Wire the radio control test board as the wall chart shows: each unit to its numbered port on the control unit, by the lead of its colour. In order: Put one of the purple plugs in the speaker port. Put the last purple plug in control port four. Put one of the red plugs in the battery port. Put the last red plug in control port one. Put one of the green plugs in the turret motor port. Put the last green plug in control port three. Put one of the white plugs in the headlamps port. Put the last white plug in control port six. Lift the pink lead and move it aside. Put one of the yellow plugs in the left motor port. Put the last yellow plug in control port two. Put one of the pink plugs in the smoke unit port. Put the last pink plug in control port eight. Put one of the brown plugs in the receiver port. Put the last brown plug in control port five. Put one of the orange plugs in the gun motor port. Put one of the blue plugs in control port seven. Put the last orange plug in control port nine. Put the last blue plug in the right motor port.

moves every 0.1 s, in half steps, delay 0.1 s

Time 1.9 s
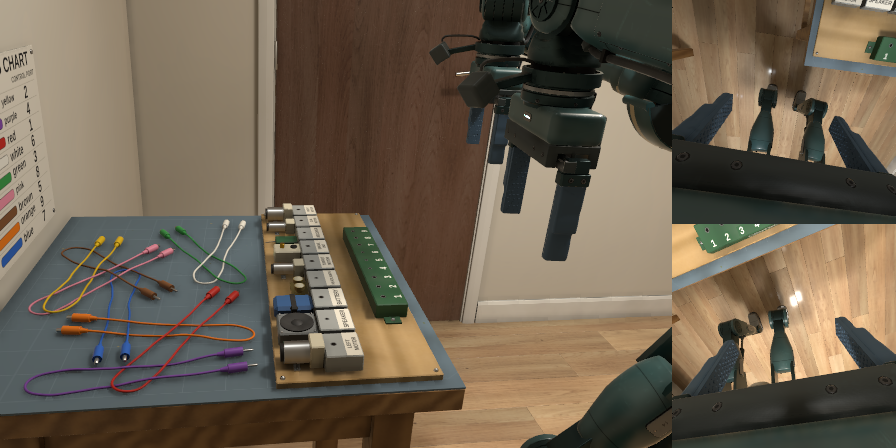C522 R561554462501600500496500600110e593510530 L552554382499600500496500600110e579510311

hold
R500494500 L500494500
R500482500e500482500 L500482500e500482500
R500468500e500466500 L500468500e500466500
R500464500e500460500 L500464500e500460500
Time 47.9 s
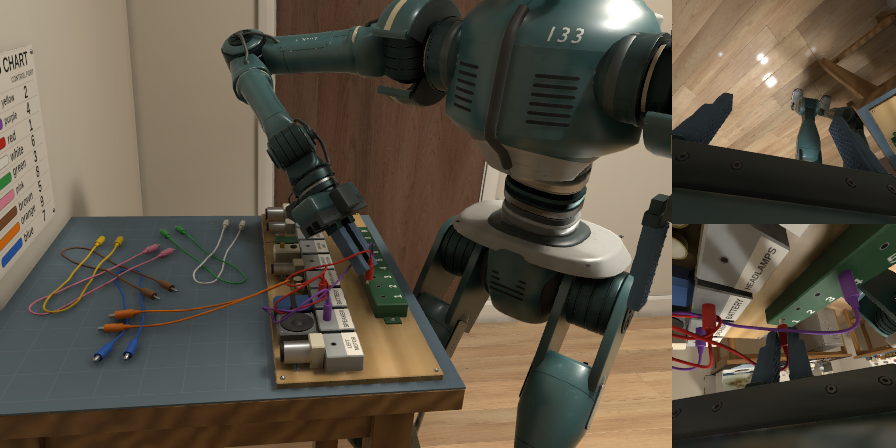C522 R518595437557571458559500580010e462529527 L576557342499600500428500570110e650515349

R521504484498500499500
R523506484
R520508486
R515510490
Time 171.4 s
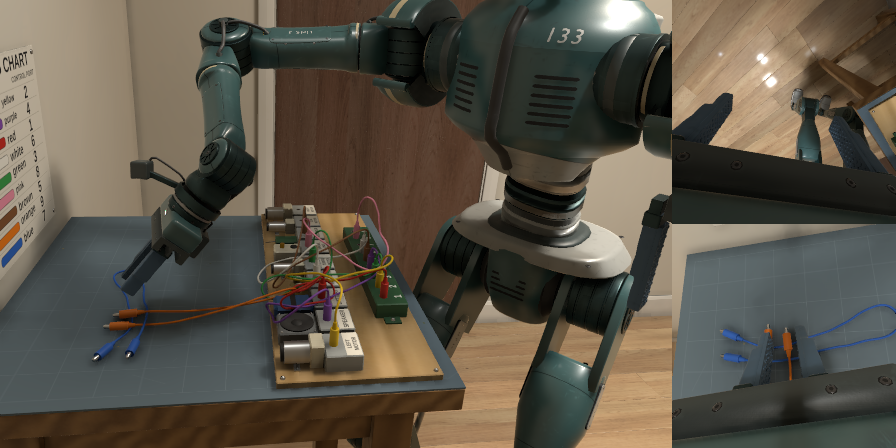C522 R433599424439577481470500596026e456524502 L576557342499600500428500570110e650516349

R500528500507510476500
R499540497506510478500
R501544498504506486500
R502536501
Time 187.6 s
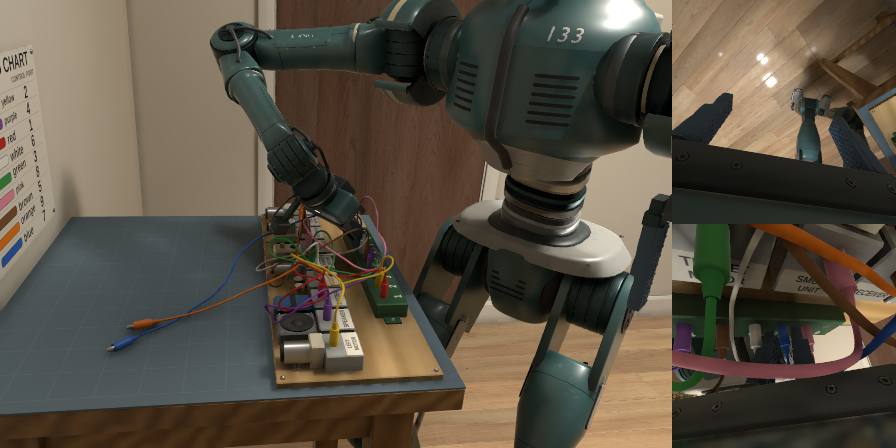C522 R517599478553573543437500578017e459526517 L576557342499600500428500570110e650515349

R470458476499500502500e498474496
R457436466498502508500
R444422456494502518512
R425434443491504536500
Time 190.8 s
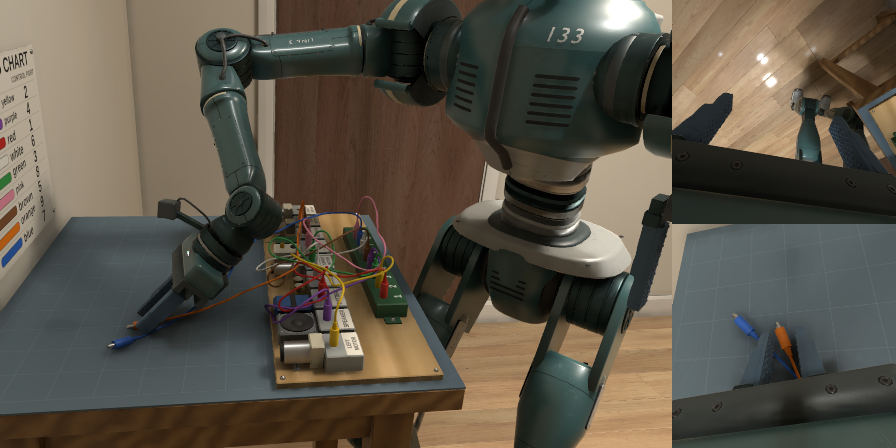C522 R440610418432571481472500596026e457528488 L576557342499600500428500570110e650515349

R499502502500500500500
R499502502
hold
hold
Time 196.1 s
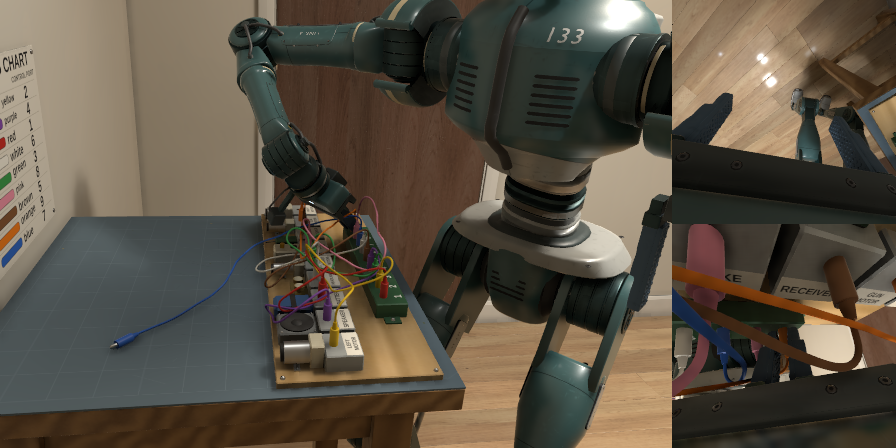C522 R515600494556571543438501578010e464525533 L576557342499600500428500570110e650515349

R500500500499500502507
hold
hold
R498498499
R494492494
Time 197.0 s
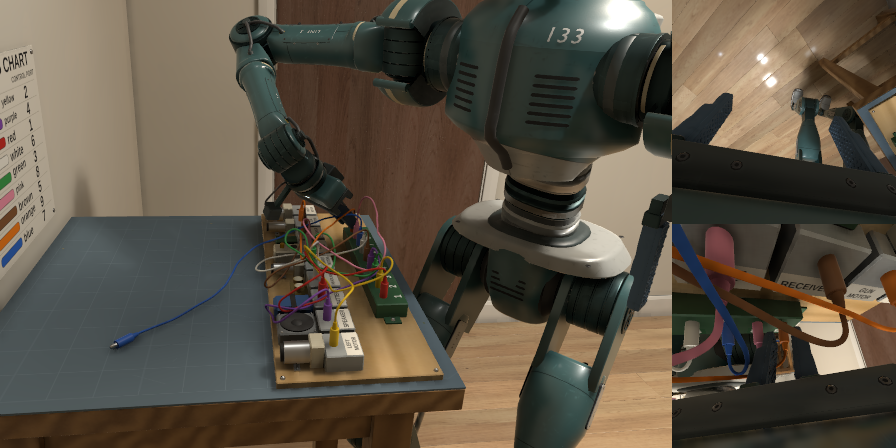C522 R512597492555572543438501578017e465523534 L576557342499600500428500570110e650515349

R449424448489498507509
R434432430475498515500
R421454413464496526500
R413474403460494530500
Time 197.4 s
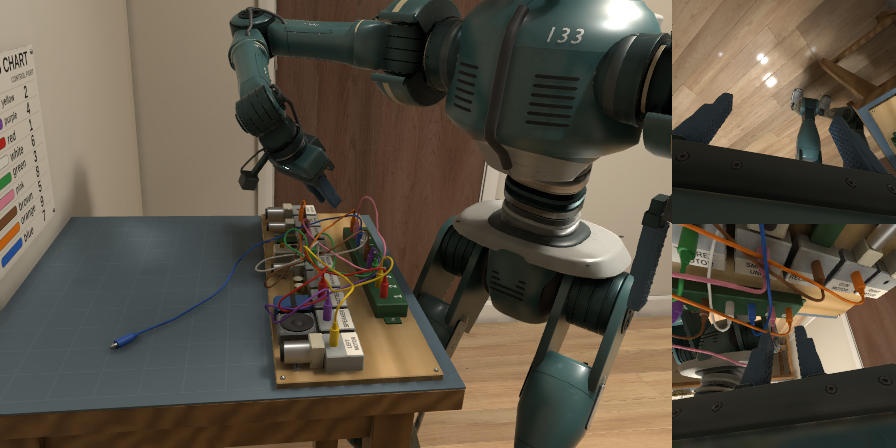C522 R501583481550578537437504578026e464519533 L576557342499600500428500570110e650515349

R412488401459494532500
R410496400457494535500
R408502399457494538500e491490476
R409510397457494538500e490494473
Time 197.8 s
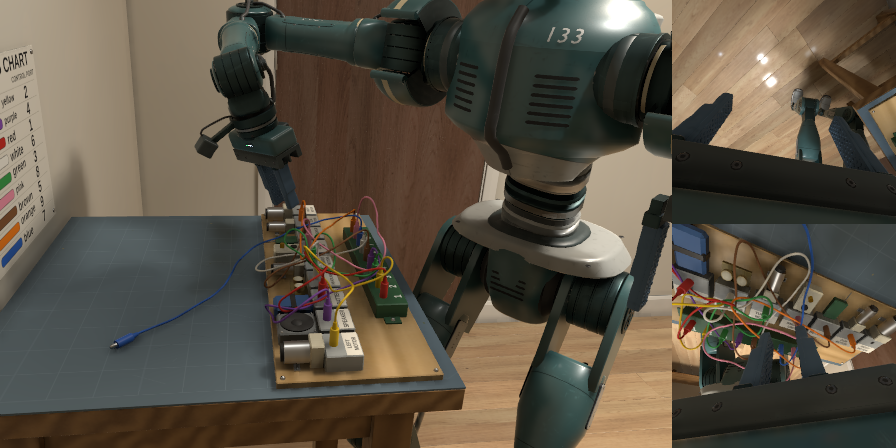C522 R483580460529595512432512572026e462517529 L576557342499600500428500570110e650515349

R410516400459494539500e491500476
R410522400459494539500e491504476
R410524400460492541500e490508473
R411530402462494542500e490514466
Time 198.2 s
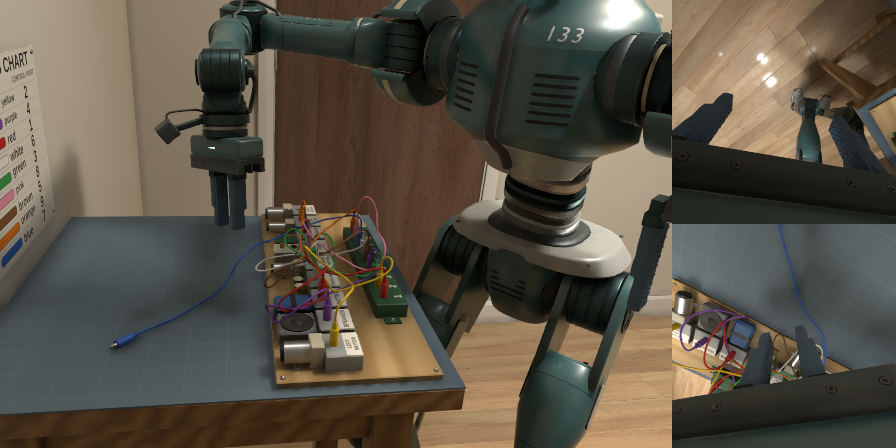C522 R464582438503599483425513565026e460516523 L576557342499600500428500570110e650515349

R413536403462494545500
R419542409463494543500
R425548417467496541500
R447546439476496530500
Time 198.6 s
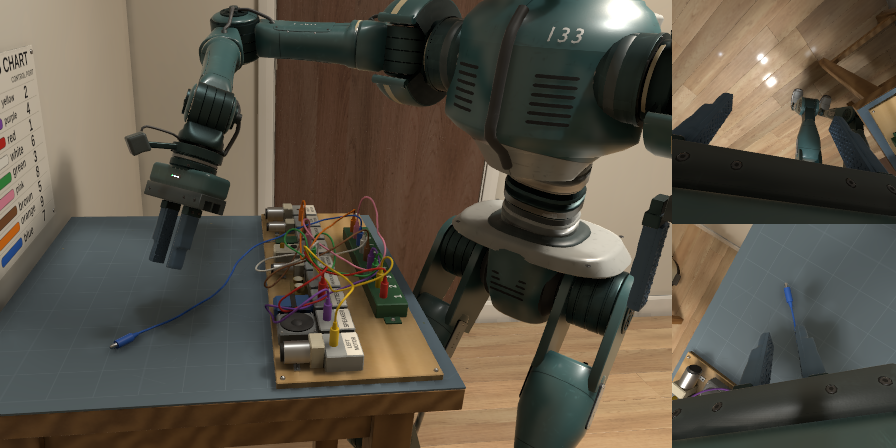C522 R446589418475587458419505558026e458520514 L576557342499600500428500570110e650515349

R468540463486498517500
R485530482493500508500
R492522493498500503500
R498512499
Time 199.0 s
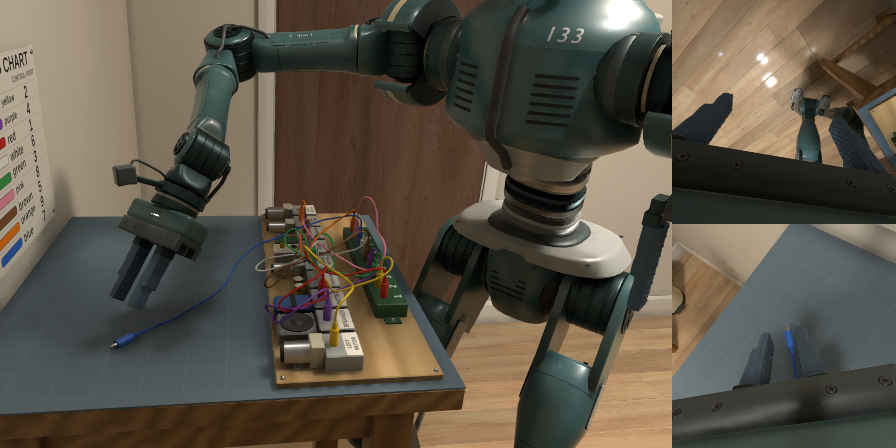C522 R438598408464577447418500557026e457527508 L576557342499600500428500570110e650515349

hold
hold
hold
R500518500500500500495
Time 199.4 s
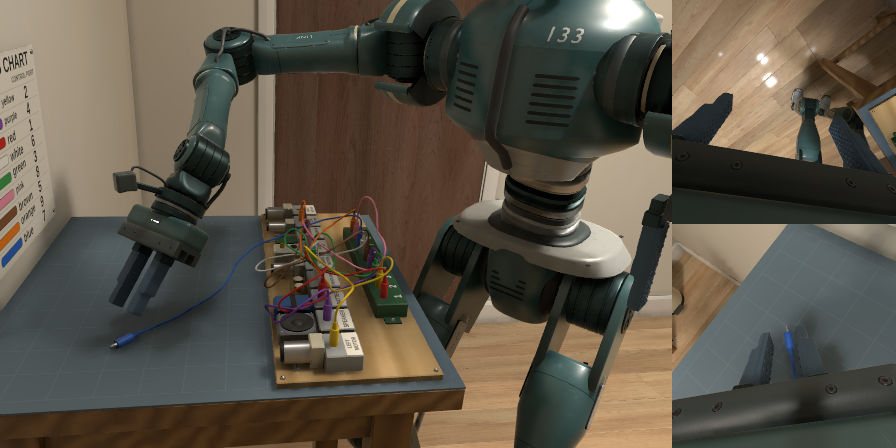C522 R438599408463577447418500557026e457528508 L576557342499600500428500570110e650515349

R500534500
R500546500
R499546502500502500500
R499538502
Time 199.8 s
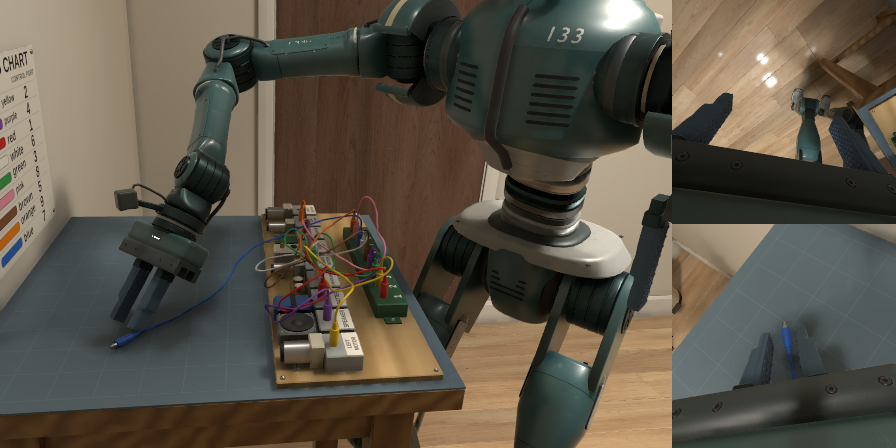C522 R438606408463577447418500557026e457531506 L576557342499600500428500570110e650515349

R500522500
hold
R500502500500500500479
hold
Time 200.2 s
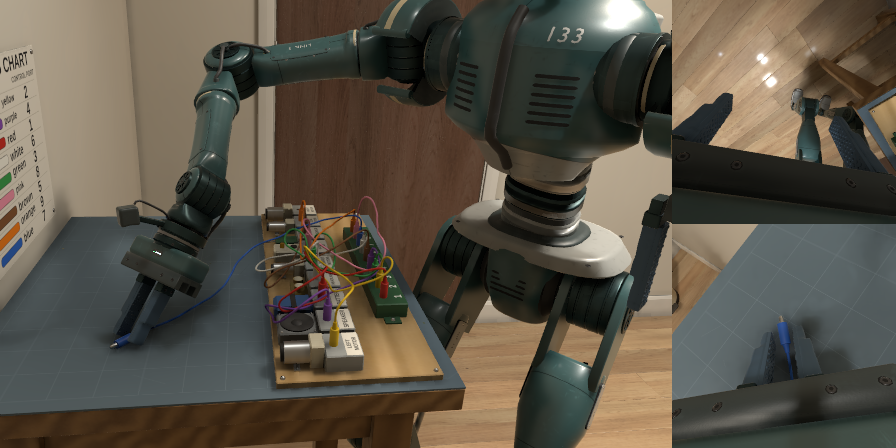C522 R438610408463577447418500557017e458533505 L576557342499600500428500570110e650515349

hold
hold
R500498500
R500490500
R502478504
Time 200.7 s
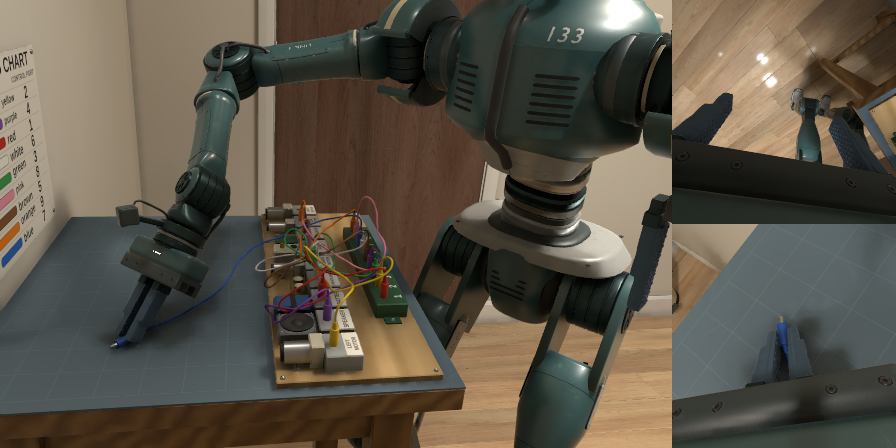C522 R438610408463577447418500557010e458533505 L576557342499600500428500570110e650515349

R506456517
R513436538e501462549
R523426569e510456582
R532428597e525464609
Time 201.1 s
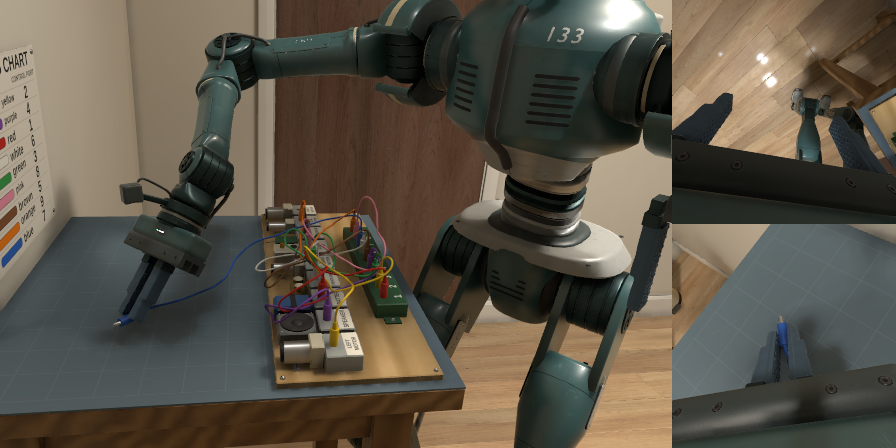C522 R439602412463576447418500558010e458529511 L576557342499600500428500570110e650515349

R539436617e542470631
R540448623501500498500
R541460625502500489500
R542470628503504479500
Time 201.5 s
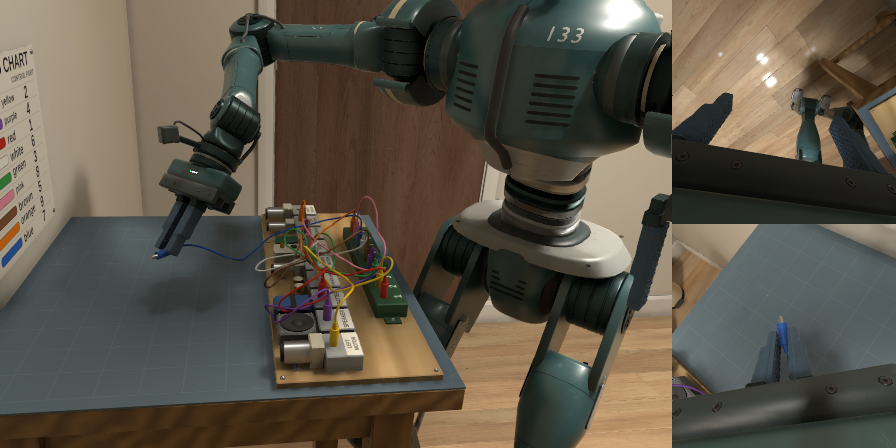C522 R446588435463577447418500558010e466522536 L576557342499600500428500570110e650515349

R541478625508508463500
R541484621513512450500
R542488619516514440500e578506561
R543492617520518433500e558506543
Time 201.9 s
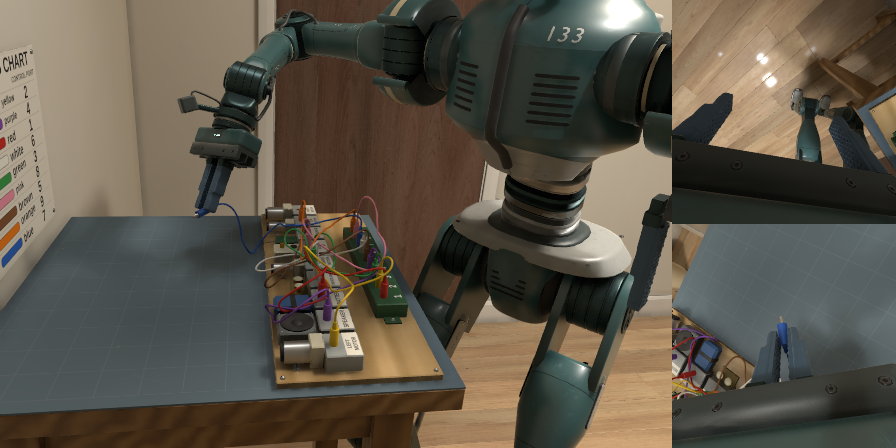C522 R455582462480586453424516563010e485521559 L576557342499600500428500570110e650515349

R545496614525520429500e535504523
R543500613532522428500e516498509
R542506607539522428500
R539510604545522431500
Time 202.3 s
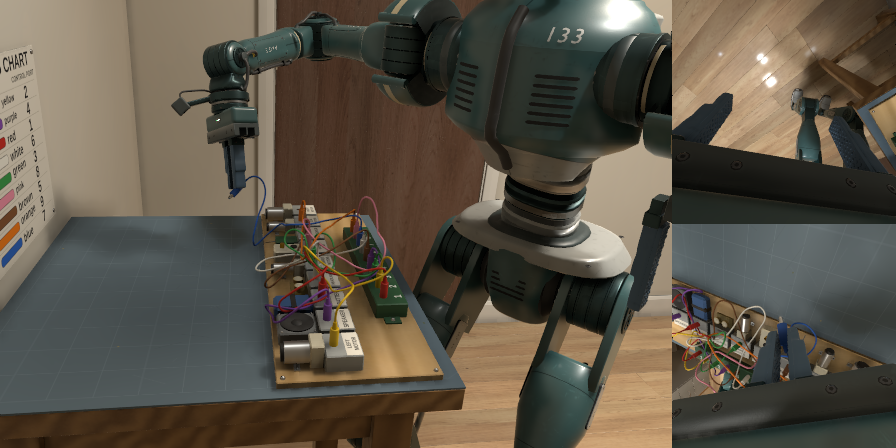C522 R463581486519593470448536577010e495522566 L576557342499600500428500570110e650515349

R541516600552522433500
R540522595557520438500
R540532583557516445500
R535538567551512456500
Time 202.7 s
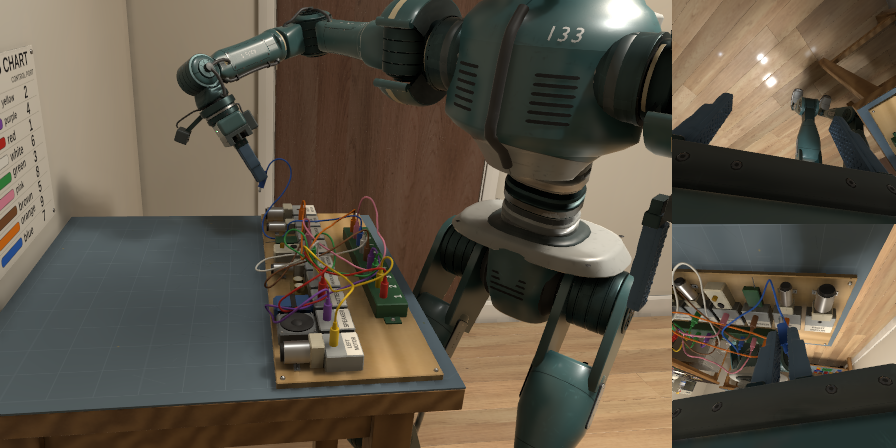C522 R472584507558581495477523595010e490519563 L576557342499600500428500570110e650515349

R528536544535506472500
R519528523520502486500
R512520511
R506514506
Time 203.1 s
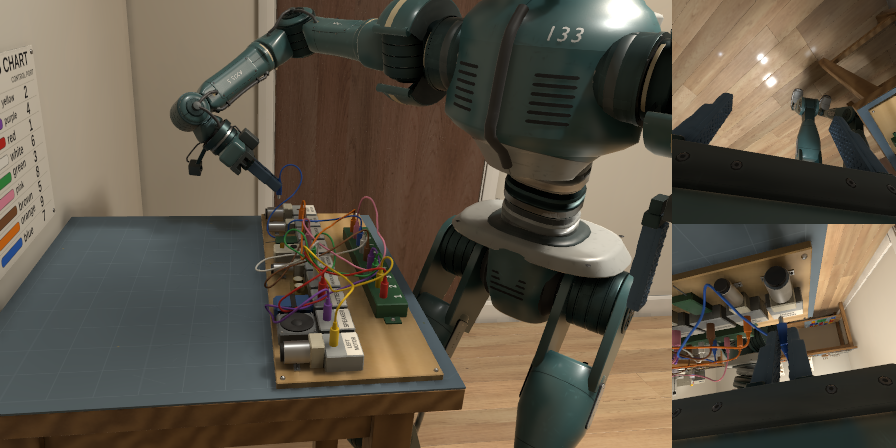C522 R478591517576565511485501599010e484519558 L576557342499600500428500570110e650515349

hold
hold
hold
R511492502
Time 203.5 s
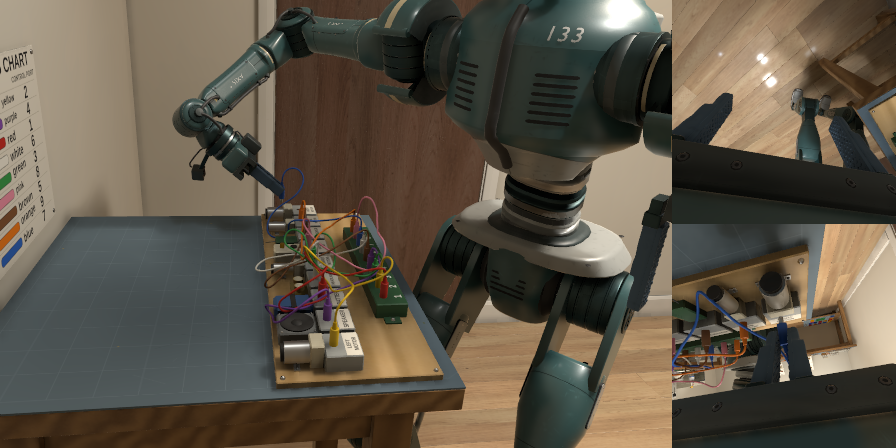C522 R479593518576564511485500599010e484519558 L576557342499600500428500570110e650515349

R526488503501500498500
R536496505e520500518
R540510507e519502515
R529522505
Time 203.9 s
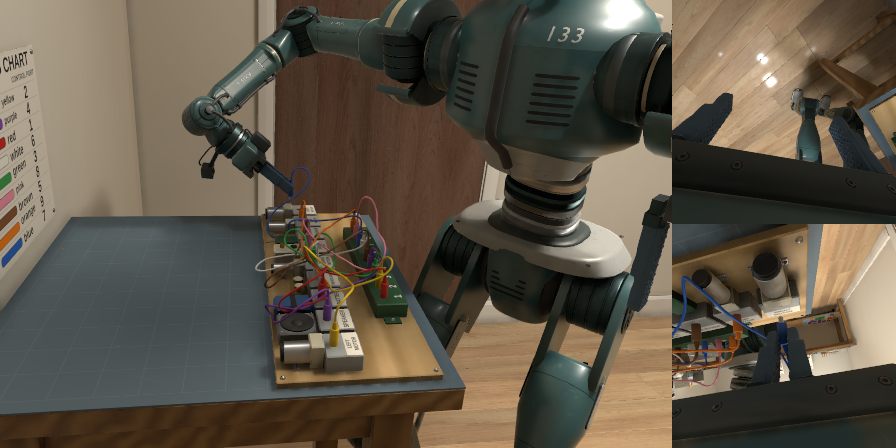C522 R485592519576564512485500599010e487519560 L576557342499600500428500570110e650515349

R517526503
R506520501
R502512501
R500512500
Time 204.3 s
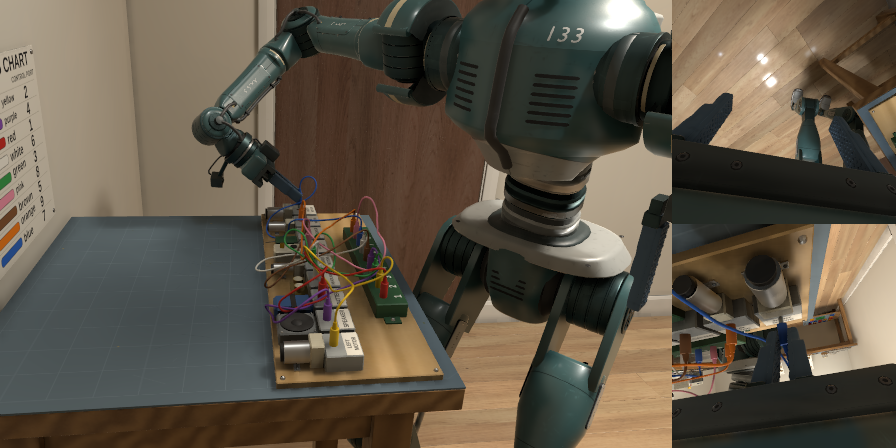C522 R488596519576564512485500599010e487519561 L576557342499600500428500570110e650515349

R500516500
R500520500
R500522500
R498520499
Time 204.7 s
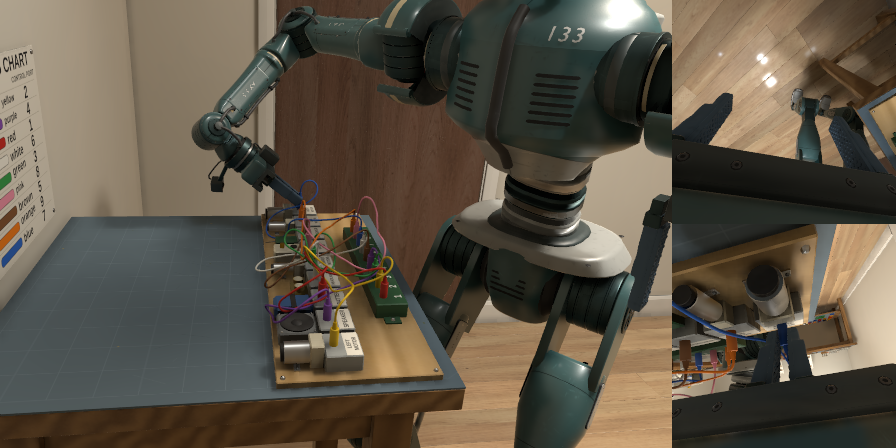C522 R488598519577563512485500599010e486519560 L576557342499600500428500570110e650515349

hold
R500506500
R500500500
hold
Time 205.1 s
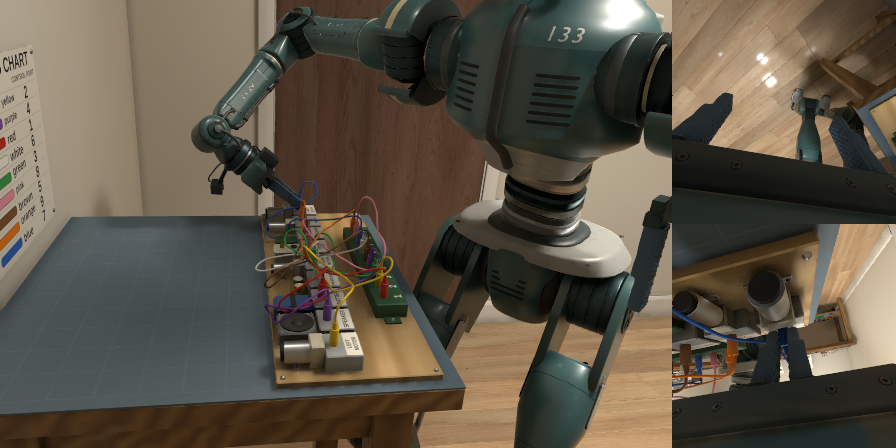C522 R488599519577563512485500599010e485519559 L576558342499600500428500570110e650515349

hold
hold
R500500500500500500510
R500500500500500500507
hold
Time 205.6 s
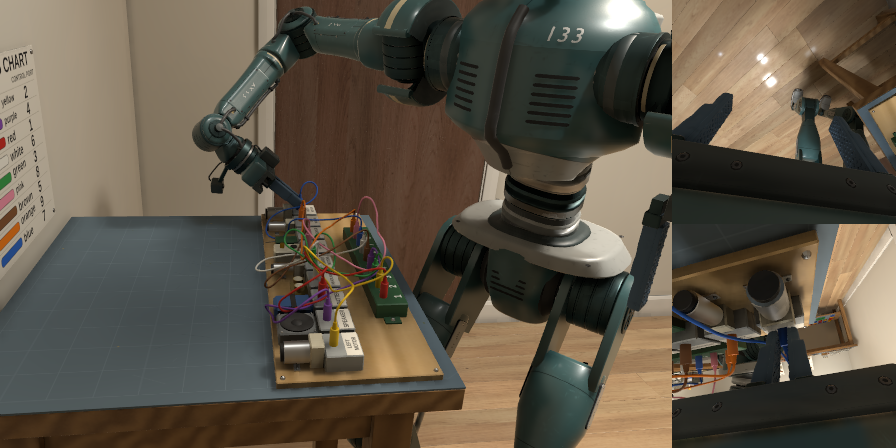C522 R488599519576564512485500599012e486519559 L576557342499600500428500570110e650515349

hold
R498498499
R492494498
R485486498
R472476496
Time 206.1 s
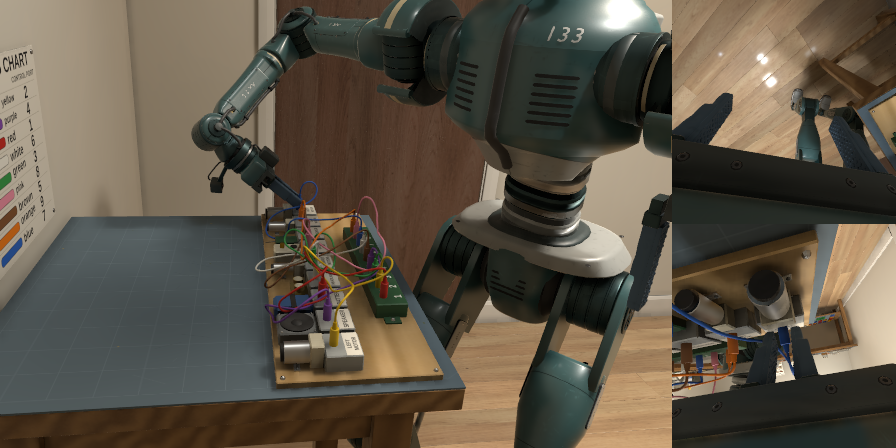C522 R487599519576564512485500599017e486519559 L576557342499600500428500570110e650515349

R465464493
R464442479
R470424460
R473430427500506493500
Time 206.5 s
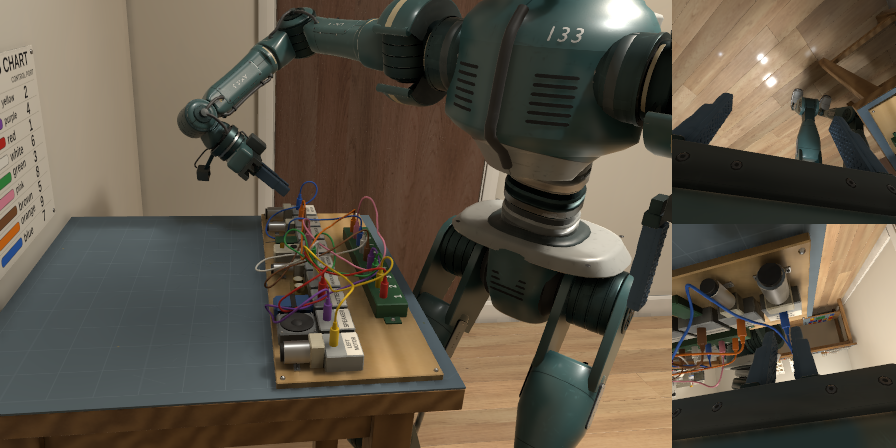C522 R481591517576564512485500599017e485519559 L576557342499600500428500570110e650515349

R473450399499514486500
R472474380500520477500
R477492380500522472500
R482504395500522472500
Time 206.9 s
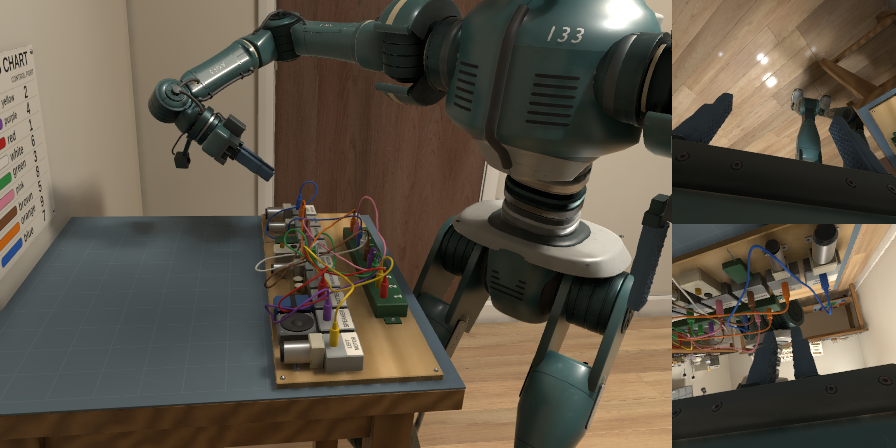C522 R475580497582557505494501600017e475521549 L576557342499600500428500570110e650515349

R487510414501520475500
R490510441500518479500
R495506465499514486500e484504472
R497504485500508493500e492496486
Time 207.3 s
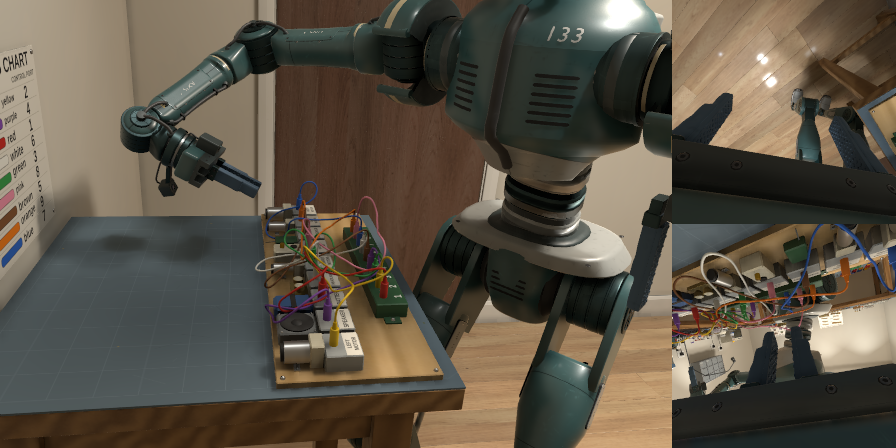C522 R472581479591541493508500600017e466526536 L576557342499600500428500570110e650515349

Re499500497
hold
hold
hold
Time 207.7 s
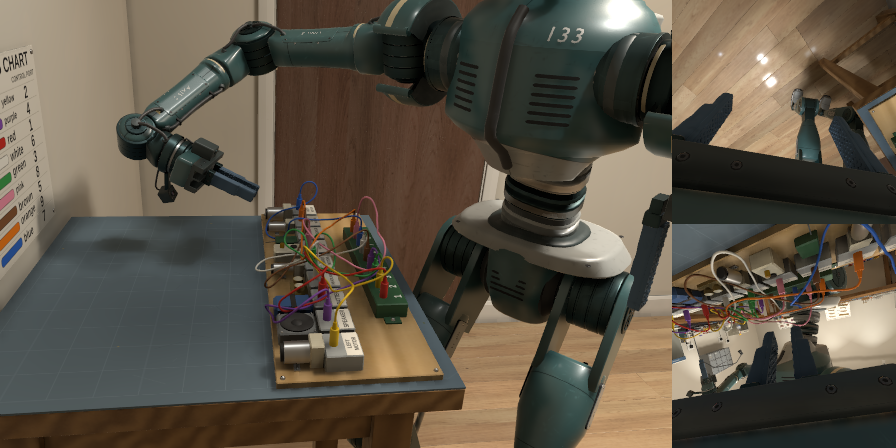C522 R471581477592538489511500599017e465526534 L576557342499600500428500570110e650515349

hold
hold
hold
hold
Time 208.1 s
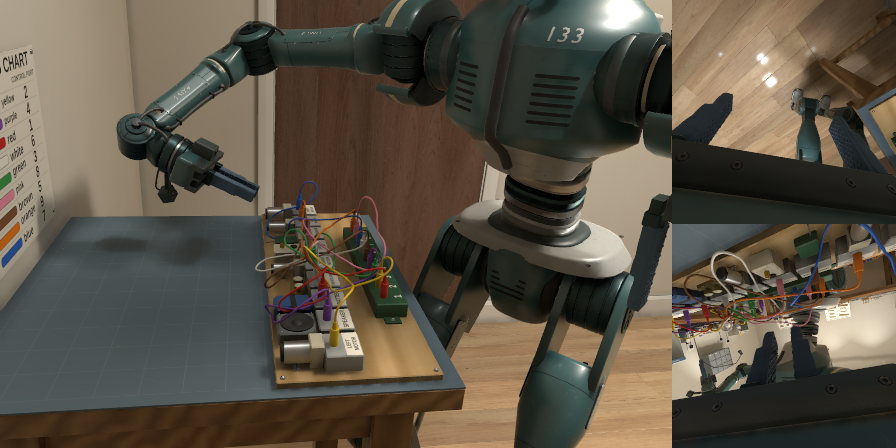C522 R472581477592538489511500599017e465526534 L576557342499600500428500570110e650515349

hold
hold
hold
hold
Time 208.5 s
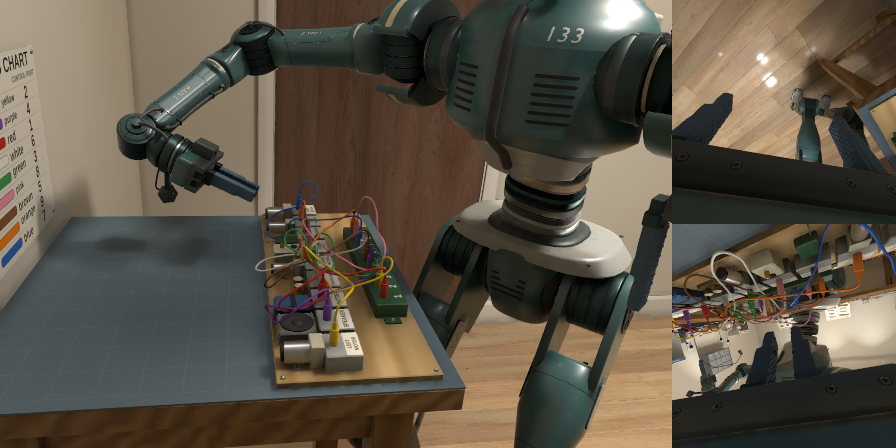C522 R472581477592538489511500599017e465526534 L576557342499600500428500570110e650515349

done
